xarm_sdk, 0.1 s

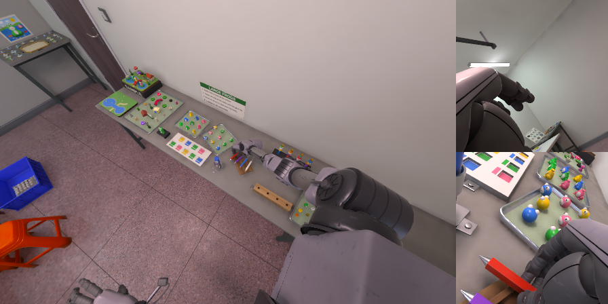R 437 -529 35, 0 7 -100, 99 -13 -1, 6, tips 15 37 125, 21 59 126, 5 58 126, -12 41 57, -28 39 52. L 443 257 384, 75 26 -61, -59 -17 -79, 96, tips 15 12 123, 26 -105 124, 5 -106 125, -16 -106 122, -40 -102 103. Base. Camera 197 -56 983, 28 -42 -87, -83 -55 0
right.set_servo_cartesian([437.2, -529.4, 34.5, -179.4, -4.2, 82.2])
right.set_gripper_position(52)
right.move_thumb(15.1, 37.5, 124.6)
right.move_index(21.5, 59.0, 125.8)
right.move_middle(5.0, 57.7, 125.6)
right.move_ring(-11.6, 41.0, 57.5)
right.move_little(-27.5, 39.2, 52.3)
left.set_servo_cartesian([443.2, 257.1, 383.6, -127.6, 1.7, -72.1])
left.set_gripper_position(850)
left.move_thumb(15.0, 12.0, 123.1)
left.move_index(25.9, -105.4, 124.4)
left.move_middle(5.0, -106.2, 125.3)
left.move_ring(-16.1, -106.3, 121.7)
left.move_little(-39.7, -102.0, 103.2)
base.move(0.0, 0.0, 0.0)

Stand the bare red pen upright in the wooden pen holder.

right.set_servo_cartesian([410.8, -516.5, 52.9, -179.9, 2.2, 83.3])
right.set_gripper_position(0)
right.move_thumb(17.0, 52.9, 119.1)
right.move_index(20.5, 49.7, 122.9)
right.move_middle(5.0, 50.5, 122.0)
right.move_ring(-11.5, 41.4, 56.8)
right.move_little(-27.4, 39.6, 51.5)
left.set_servo_cartesian([443.1, 257.4, 383.8, -127.5, 1.7, -72.0])
base.move(0.0, -0.1, 0.0)
